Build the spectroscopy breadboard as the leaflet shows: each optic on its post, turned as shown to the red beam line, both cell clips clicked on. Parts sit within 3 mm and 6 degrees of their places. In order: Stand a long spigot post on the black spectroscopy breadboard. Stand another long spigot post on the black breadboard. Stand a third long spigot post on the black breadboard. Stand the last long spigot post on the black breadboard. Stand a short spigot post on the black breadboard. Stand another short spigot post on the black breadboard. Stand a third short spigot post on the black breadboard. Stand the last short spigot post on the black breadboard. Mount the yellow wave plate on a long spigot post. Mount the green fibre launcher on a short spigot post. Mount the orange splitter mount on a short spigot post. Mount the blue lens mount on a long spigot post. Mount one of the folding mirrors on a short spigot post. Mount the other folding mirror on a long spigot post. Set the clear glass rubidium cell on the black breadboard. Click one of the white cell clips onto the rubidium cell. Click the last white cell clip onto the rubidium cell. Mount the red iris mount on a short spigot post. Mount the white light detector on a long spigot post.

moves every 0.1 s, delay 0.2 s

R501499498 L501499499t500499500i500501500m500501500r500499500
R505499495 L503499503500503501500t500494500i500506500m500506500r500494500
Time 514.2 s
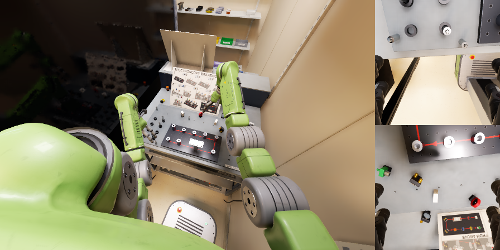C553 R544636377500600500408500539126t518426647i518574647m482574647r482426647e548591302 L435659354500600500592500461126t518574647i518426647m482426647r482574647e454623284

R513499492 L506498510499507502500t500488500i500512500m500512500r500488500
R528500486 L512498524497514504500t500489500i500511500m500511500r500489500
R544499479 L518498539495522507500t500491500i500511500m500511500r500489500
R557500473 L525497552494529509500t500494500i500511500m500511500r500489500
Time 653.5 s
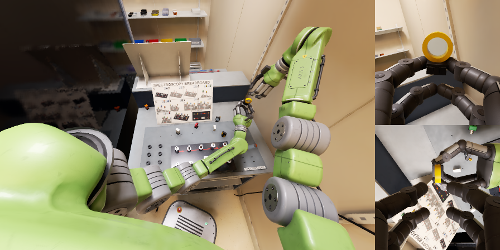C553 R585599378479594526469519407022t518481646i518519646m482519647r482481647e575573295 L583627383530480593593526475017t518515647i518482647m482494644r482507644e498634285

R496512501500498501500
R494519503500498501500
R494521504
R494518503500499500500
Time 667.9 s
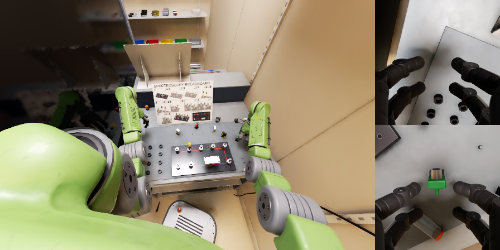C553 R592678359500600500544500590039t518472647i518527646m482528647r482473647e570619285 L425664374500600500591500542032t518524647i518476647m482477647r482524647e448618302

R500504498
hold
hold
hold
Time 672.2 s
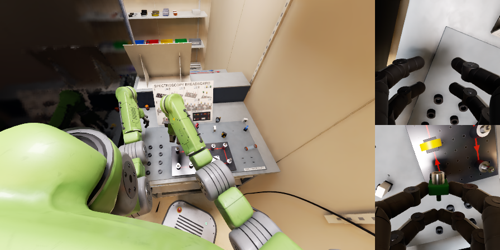C553 R485652339502600498495498400018t518485646i518518646m482505642r482495642e521607275 L426664374500600500591500542032t518524647i518476647m482477647r482524647e449618302

R499511498
hold
hold
Re503477497
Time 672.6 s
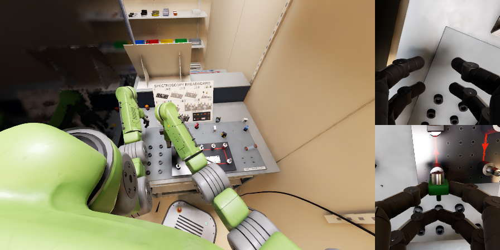C553 R481659338502600498507498400018t518485646i518518646m482505642r482495642e520610274 L426664374500600500591500542032t518524647i518476647m482477647r482524647e448618302

hold
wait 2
R502502499
R502504499501499499500
R501504498
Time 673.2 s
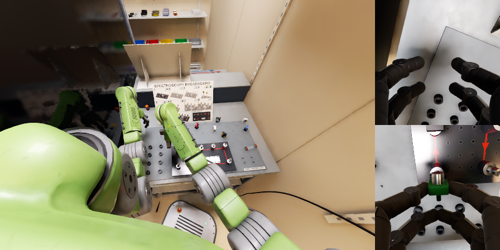C553 R481659338502600498506498400018t518485646i518518646m482505642r482495642e520610274 L426664374500600500591500542032t518524647i518476647m482477647r482524647e448618302

R500503498
R500503498
R501503499
R501503499
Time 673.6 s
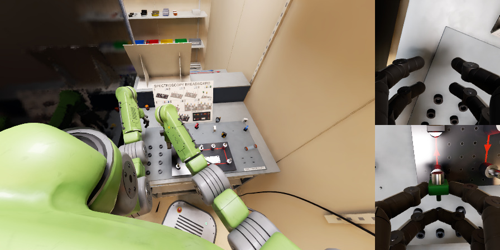C553 R481661338503600499507498400018t518485646i518518646m482505642r482495642e520611274 L426664374500600500591500542032t518524647i518476647m482477647r482524647e448618302

R501504499
hold
hold
hold
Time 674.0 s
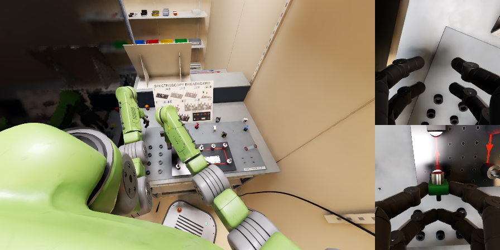C553 R482663338503600499507499400018t518485646i518518646m482505642r482495642e520612274 L426664374500600500591500542032t518524647i518476647m482477647r482524647e448618302

hold
Rt500516493i500476490m500487493r500513493
Rt500506498i500491497m500495498r500505498
Rt500499500i500501500m500501500r500499500
Rt500499500i500501500m500501500r500499500
Rt500498500i500501500m500501500r500498500
Rt500498500i500502500m500502500r500498500
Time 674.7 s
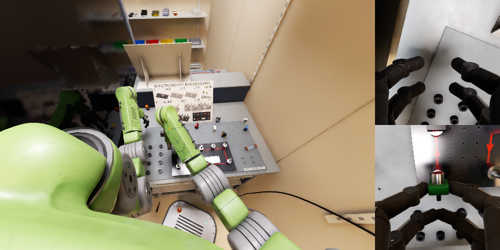C553 R482663338503600499507499400023t518482647i518521647m482507643r482493643e520612274 L426664374500600500591500542032t518524647i518476647m482477647r482524647e448618302

Rt500495500i500505500m500508501r500492501
Rt500491500i500509500m500516503r500485503
Ri500507500m500516503r500484503
Ri500502500m500512502r500488502
hold
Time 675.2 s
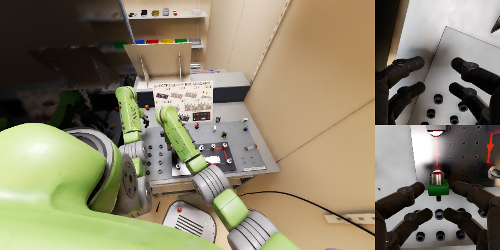C553 R482663338503600499507498400038t518474647i518528647m482520645r482480645e520612274 L426664374500600500591500542032t518524647i518476647m482477647r482524647e448618302

Rm500503501r500497501
Rr500498501
hold
Rm500501500 L500498500501500500500
L500499507503500501500
R501497498 L499500516506500502500
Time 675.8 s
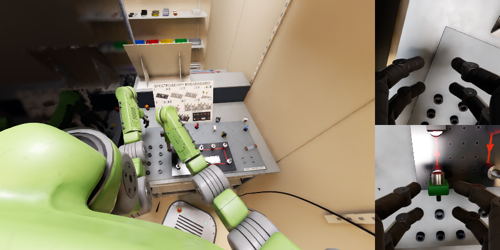C553 R482663338503600499507499400039t518473647i518528647m482527647r482473647e520612274 L426664374500600500591500542032t518524647i518476647m482477647r482524647e448618302

R501488498 L497502532511502504500
R502479499 L494502548516502506500
R511479502 L493502559519502508500
R523484504 L492502564522503509500
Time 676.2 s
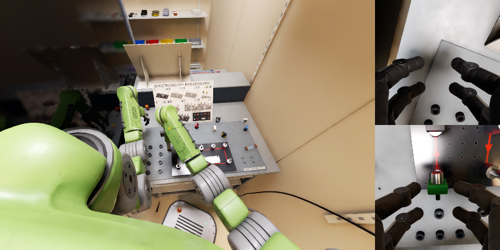C553 R482660338503600499507499400039t518473647i518527647m482528647r482473647e520610274 L425665385496599511591499541032t518524647i518476647m482477647r482524647e448620307

R541492507 L492502566523503509500
R556497510 L493504564523503509500
R566499512 L494511555520502508500
R569499514500500500500 L496520543516502507500
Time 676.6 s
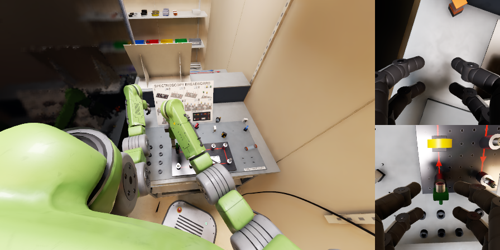C553 R494654340502600499507499400039t518473647i518527647m482528647r482473647e528609273 L421667413486592538593499537032t518524647i518476647m482476647r482524647e448620315

R570499514 L497522525511501504500
R570499514500500500500 L498519511507501502500
R570499514 L499511502
R570499513501500500500 L500504498
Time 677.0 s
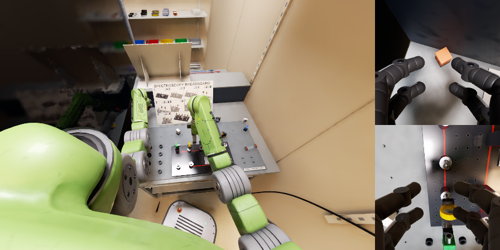C553 R522654346501600499507499400039t518473647i518527647m482528647r482473647e541610274 L419674429480582553594500535032t518524647i518476647m482476647r482524647e448620319

R570499513
R570499514
R570499514
R568501514501500500500
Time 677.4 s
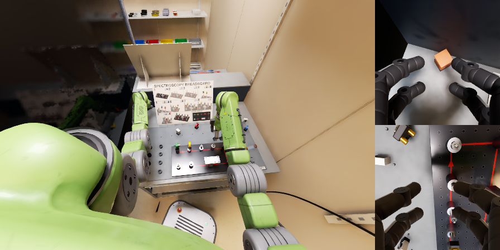C553 R551654353500600500507499400039t518473647i518527647m482528647r482473647e553608278 L418676430480581555594500535032t518524647i518476647m482476647r482524647e448621319

R558510511
R545519508
R527523504
R512520501
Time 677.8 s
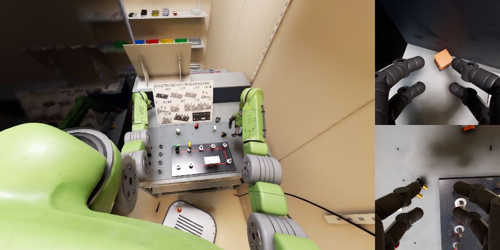C553 R577657358500600499507499400039t518473647i518527647m482528647r482473647e564605284 L418677429480581555594500535032t518524647i518476647m482476647r482524647e447621319

R502512499
hold
hold
hold
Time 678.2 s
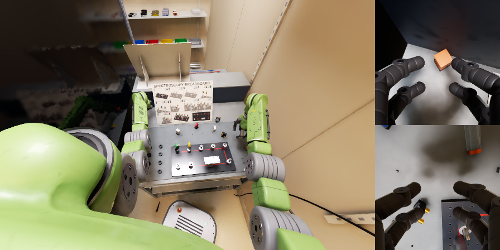C553 R582664359500600500507500400039t518473647i518527647m482528647r482473647e565607284 L418677429480581555594500535032t518524647i518476647m482476647r482524647e447621319

L503496503500495498500
R501500499 L505493508500490495500
L506496510501487494500
L506505509501488495500
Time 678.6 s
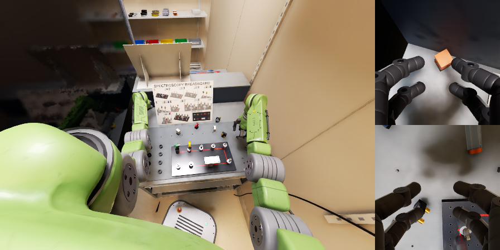C553 R582664360500600500507500400039t518473647i518527647m482528647r482473647e565608284 L419676431479581554592498539032t518524647i518476647m482476647r482524647e448618322

R500499498 L504515505501493497500
L501520500
L500519497
L500512498
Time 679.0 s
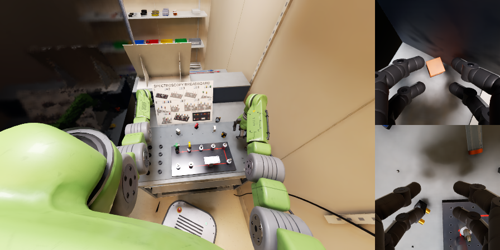C553 R582664360500600500507500400039t518473647i518527647m482528647r482473647e565608284 L420680434477582552586492551031t518523646i518476647m482476647r482524647e448615326

L501505498500500500500
hold
hold
hold
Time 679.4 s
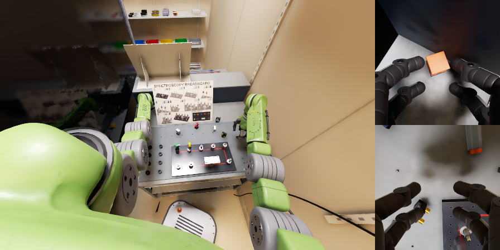C553 R582664360500600500507500400039t518473647i518527647m482528647r482473647e565608284 L420685434477582552586492551031t518524647i518476647m482476647r482524647e448614327

hold
hold
hold
L500498497
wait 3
Lt500494500i500506500m500506500r500494500
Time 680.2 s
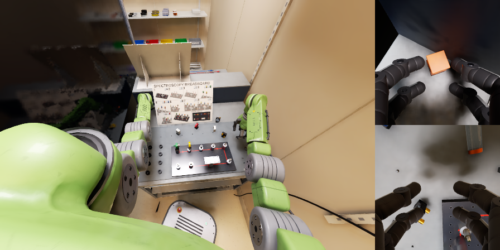C553 R582664360500600500507500400039t518473647i518527647m482528647r482473647e565608284 L420685434477582552586492551031t518524647i518476647m482476647r482524647e448615327

Lt500489500i500511500m500511500r500489500
Lt500497499i500504499m500504499r500496499
Lt500491497i500514495m500514495r500486495
Lt500485493i500523489m500521490r500479490
Lt500480491i500527487m500526487r500474487
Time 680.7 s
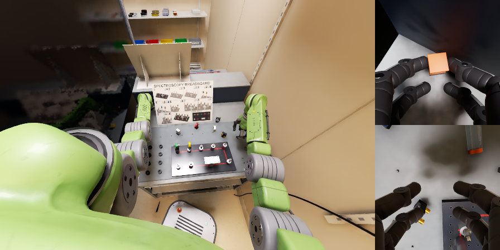C553 R582664360500600500507500400039t518473647i518527647m482528647r482473647e565608284 L420685434477582552586492551018t518517646i518483646m482486645r482515645e448615327

Lm500517491r500483491
Lt501481492i500528487m500517492r500483492
hold
hold
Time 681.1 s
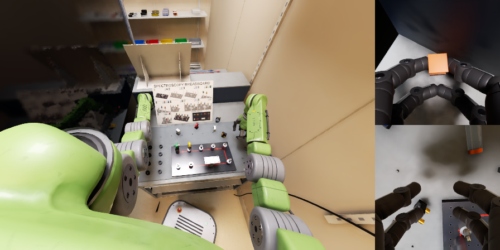C553 R582664360500600500507500400039t518473647i518527647m482528647r482473647e565608284 L420685434477582552586492551014t518515645i518485646m482495642r482505642e448615327

Li500528486m500517491r500483491
R504499497 L500496497
R509499496 L499493496
R519499493 L497488492
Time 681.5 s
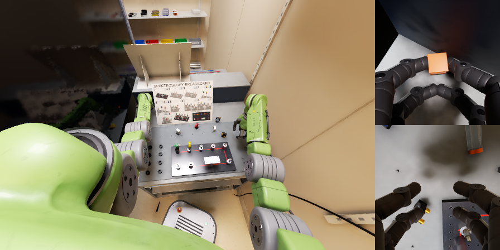C553 R583664359500600500507500400039t518473647i518527647m482528647r482473647e565608284 L420685434477582552586492551014t519515646i518485646m482495643r482505643e448615326

R532499489 L496482487
R541499485 L497475480
R543499485 L498469473
R537499487 L502466464500501500500
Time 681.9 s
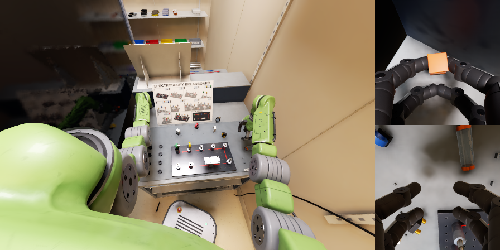C553 R594664356500600500507500400039t518473647i518527647m482528647r482473647e571608282 L418678429477582552586492551014t519515646i518485646m482495643r482505643e448620320

R526499491500500500500 L508466455500503500500
R514500494 L516468450499504500500
L522470449499505500500
L532471454499505500500
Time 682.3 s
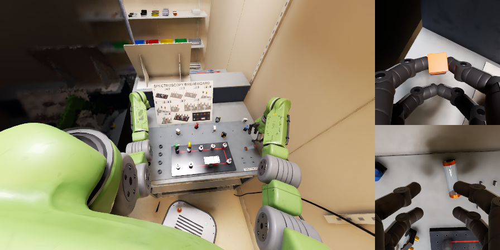C553 R606664353500600500507500400039t518473647i518527647m482528647r482473647e576607281 L421664412479582553587491548014t519515646i518485646m482495643r482505643e451629304

L541473461499506500500
L550476474499507500500
L557480488499508500500
L560483500499509500500
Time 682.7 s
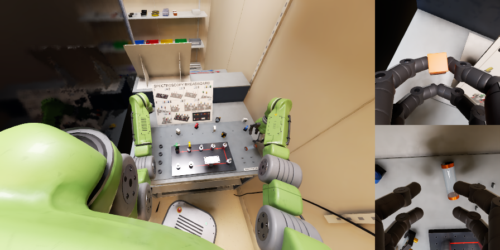C553 R606664353500600500507500400039t518473647i518527647m482528647r482473647e576607282 L437653397483582555591492540014t519515646i518485646m482495643r482505643e457632291

L561487508499509500500t499481491i501528486
L561490509499509500500i501528486
L562491505500509500500i501528486
L562493496500510500500i502528486
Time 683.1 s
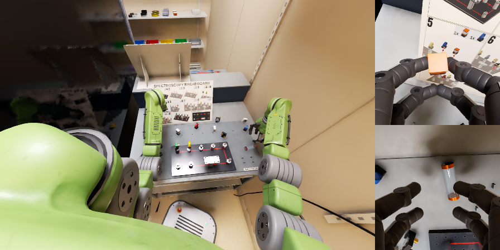C553 R606664353500600500507500400039t518473647i518527647m482528647r482473647e576607281 L462648399489582556596493529014t518515646i518485646m482495643r482505643e463630294

L560495486500510500500i502528486
L557497475500509500500i501528486
L553498467500509500500i501528486
L549500462500509500500i501528486
